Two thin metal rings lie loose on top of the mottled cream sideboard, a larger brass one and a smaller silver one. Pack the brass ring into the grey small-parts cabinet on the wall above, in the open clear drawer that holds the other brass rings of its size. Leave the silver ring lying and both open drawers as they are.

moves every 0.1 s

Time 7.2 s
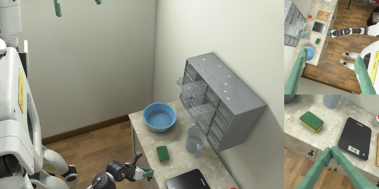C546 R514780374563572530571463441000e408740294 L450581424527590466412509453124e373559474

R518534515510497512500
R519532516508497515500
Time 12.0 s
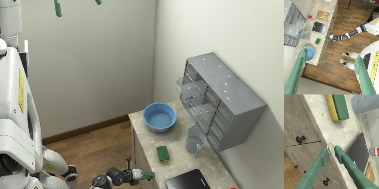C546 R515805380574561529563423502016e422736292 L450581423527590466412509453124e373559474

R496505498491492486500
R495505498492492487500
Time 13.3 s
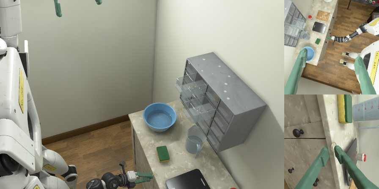C546 R513808379581550530547414517016e421737293 L450581424527590466412509453124e373559474

hold
R504503502
R508505503
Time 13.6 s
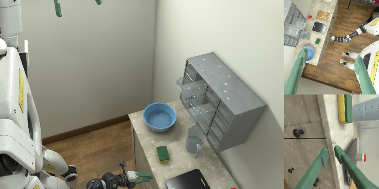C546 R514809379581550530547414517016e421737294 L450581423527590466412509453124e373559474

R511505504
R511504504
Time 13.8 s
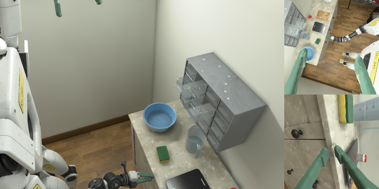C546 R515810380581550530547414517016e422737295 L450581423527590466412509453124e373559474

R510502504
R508502503
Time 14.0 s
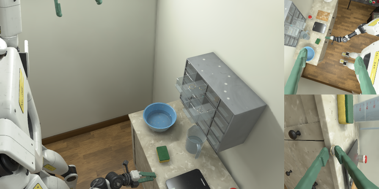C546 R518810381581550530547414517016e423737297 L450581424527590466412509453124e373559474

R505501502
hold
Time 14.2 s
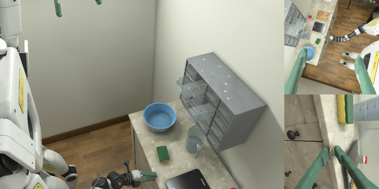C546 R520811381581550530547414517016e424737298 L450581424527590466412509453124e373559474

hold
R500499500500500500484
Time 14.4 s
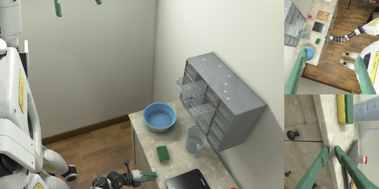C546 R520811382581550530547414517016e424737298 L450581424527590466412509453124e373559474

hold
hold
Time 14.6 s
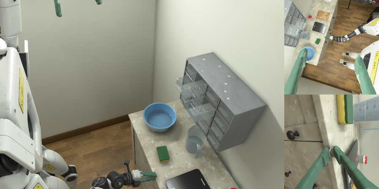C546 R520810382581550530547414517004e424737298 L450581424527590466412509453124e373559474

hold
hold
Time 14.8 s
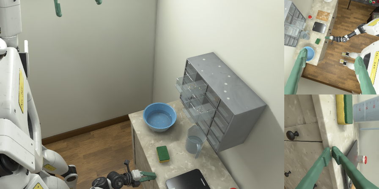C546 R520810382581550530547414517002e424737298 L450581423527590466412509453124e373559474

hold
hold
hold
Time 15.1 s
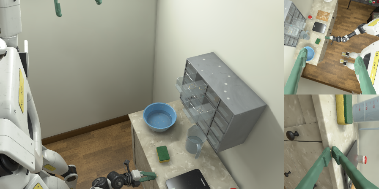C546 R520810382581550530547413517001e424737298 L450581424527590466412509453124e373559474

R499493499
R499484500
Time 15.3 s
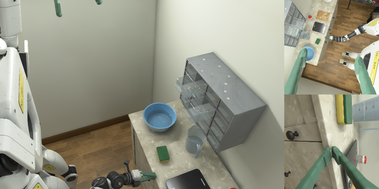C546 R520810382581550530547413517001e424737297 L450581424527590466412509453124e373559474

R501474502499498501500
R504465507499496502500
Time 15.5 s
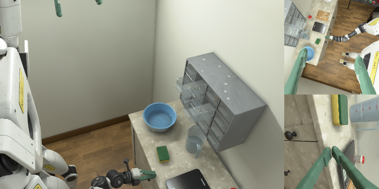C546 R519806382581551530548414518003e425736294 L450581424527590466412509453124e373559474

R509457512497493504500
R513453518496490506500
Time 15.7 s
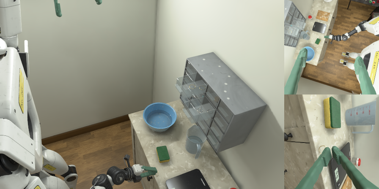C546 R520798383578553533549415520003e428733291 L450581423527590466412509453124e373559474

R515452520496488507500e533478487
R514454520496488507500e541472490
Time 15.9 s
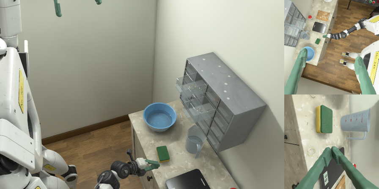C546 R524785389572558538551419529000e435729288 L450581423527590466412509453124e373559474

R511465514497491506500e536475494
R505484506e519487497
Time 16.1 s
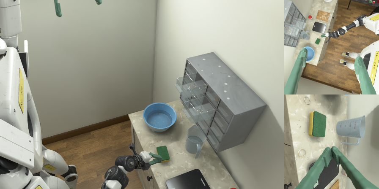C546 R527776392567562541552421534000e443723286 L450581423527590466412509453124e372559474

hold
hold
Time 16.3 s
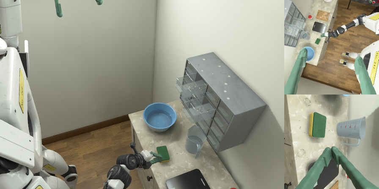C546 R527776392566563541552422535000e444723286 L451581424527590466412509453124e373559474

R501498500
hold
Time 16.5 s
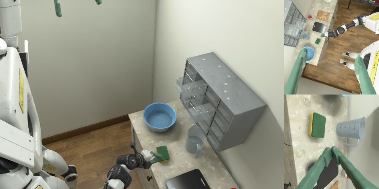C546 R527775392566563542552422535000e444722286 L450581423527590466412509453124e373559474

hold
R500502500501502502500
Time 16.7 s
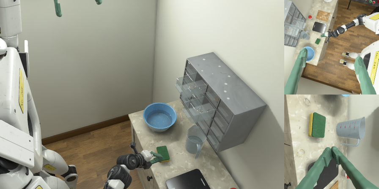C546 R527775392566563542552422535000e444722286 L450581424527590466412509453124e373559474

R500504499503504504500
R500508498505507508500
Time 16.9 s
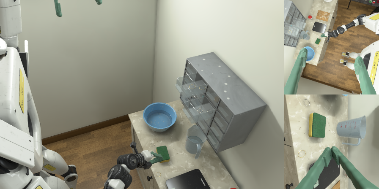C546 R527776392565564541554423533000e444723287 L450581424527590466412509453124e373559474

R500511497507510510500
R500512497507512512500
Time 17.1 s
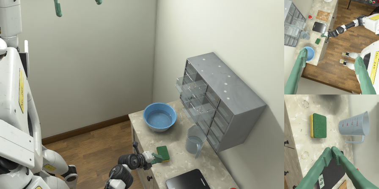C546 R527778391563566540563426524000e443725288 L450581423527590466412509453124e373559474

R500513497508512513500
R501513497508512513500
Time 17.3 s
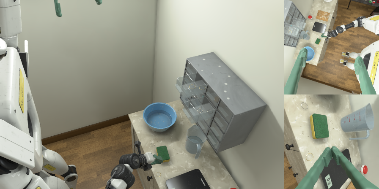C546 R527781391560570538571431513000e441727291 L450581423527590466412509453124e373559474

R500514497508512513500
R500513497508513513500
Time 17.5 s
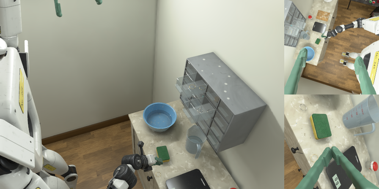C546 R527784390557573537578438503000e440729294 L450581424527590466412509453124e373559474

R499513497508513514500
R499513497508512514500
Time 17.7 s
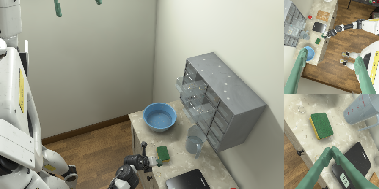C546 R527787389553577537584446491000e438731297 L450581423527590466412509453124e373559474

R500513497508512513500
R500514497508512513500
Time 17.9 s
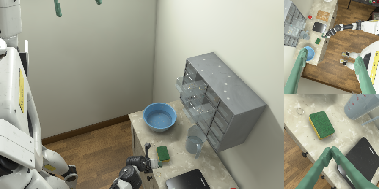C546 R527790389549579537587456480000e437732300 L450581424527590466412509453124e373559474

R500513498508512513500
R500512498508513513500
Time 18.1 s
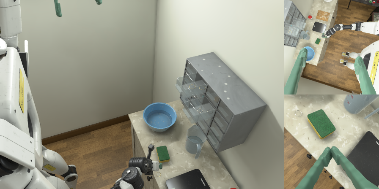C546 R527793388544581538589466470000e436733304 L450581423527590466412509453124e373559474

R500512498508513513500
R500513498508512513500
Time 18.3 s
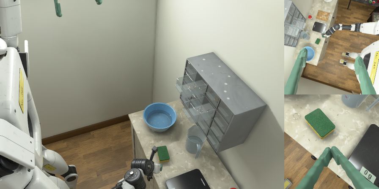C546 R527795388540583539588476459000e436734307 L450581424527590466412509453124e373559474

R500513498508512513500
R500512498508512512500
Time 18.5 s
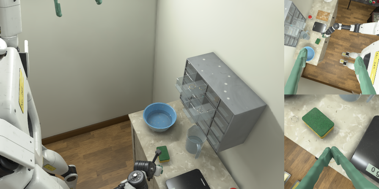C546 R527798387536584541586488451000e436735310 L450581424527590466412509453124e373559474

R500513498507510511500
R500518498504506507500
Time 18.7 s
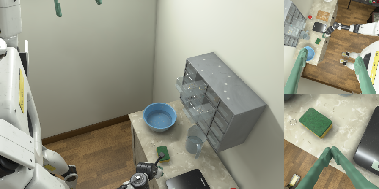C546 R527801387532585543583498444000e436735313 L450581424527590466412509453124e373559474

R500522498
R500521499
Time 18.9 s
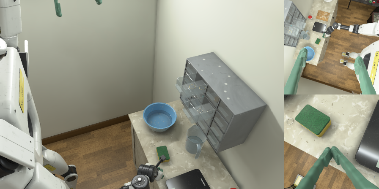C546 R527806387530585543581500442000e437735314 L450581424527590466412509453124e373559474

R500515499
R496508498
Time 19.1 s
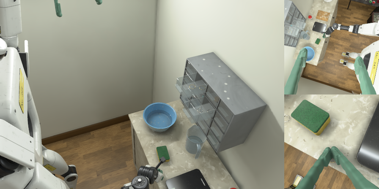C546 R527809386531585543581500442000e437735314 L450581423527590466412509453124e373559474

R492503496
R489503494
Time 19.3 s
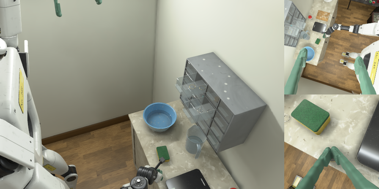C546 R526809386532584544581500442000e435735313 L450581424527590466412509453124e373559474

R489504493
R492504495
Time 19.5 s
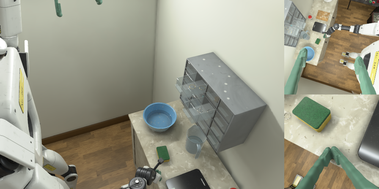C546 R524809385531584543581500442000e434736312 L450581424527590466412509453124e373559474

hold
hold
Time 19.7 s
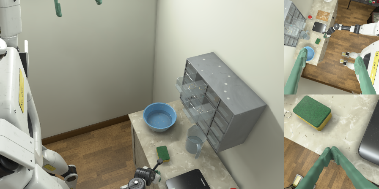C546 R523809385531584543581500442000e433736311 L450581424527590466412509453124e373559474

hold
R495502497
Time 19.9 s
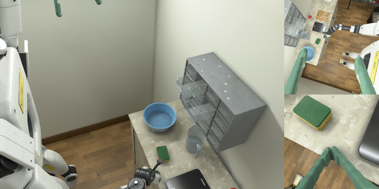C546 R523809385531584543581500442000e433736311 L450581424527590466412509453124e373559474

R492502496
R493501497
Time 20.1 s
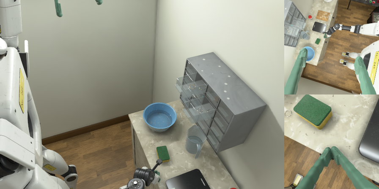C546 R522809384531585543581500442000e432737310 L450581424527590466412509453124e373559474

R495500498
R497496499
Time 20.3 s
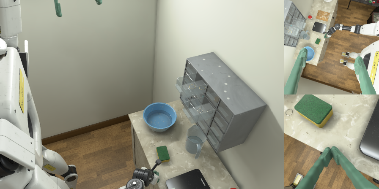C546 R521809384531585543581500442000e431737310 L450581424527590466412509453124e373559474

R499491499499499499507
R499491499496497495500
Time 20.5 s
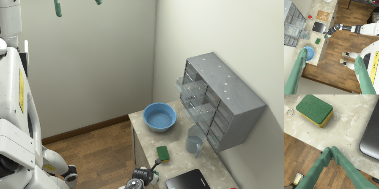C546 R521807383531585543582499442000e431737309 L450581423527590466412509453124e373559474

R498494499494495491509
R497494498492493488500
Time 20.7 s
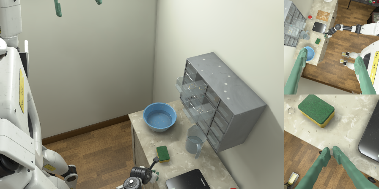C546 R520806383535585540583491445008e429737307 L450581424527590466412509453124e373559474

R498492498491492486504
R497493499491491486500
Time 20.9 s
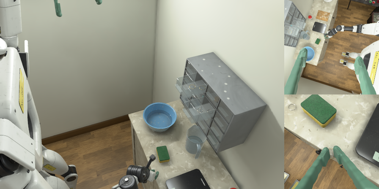C546 R520804383540584538585483450010e428737303 L450581424527590466412509453124e373559474

R497494498491491486504
R497497497491491486500
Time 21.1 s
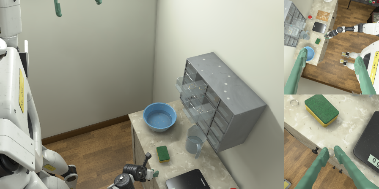C546 R519802382547581534585468459016e427736299 L450581424527590466412509453124e373559474

R496499498491492486500
R496499498491492485500 L500500500
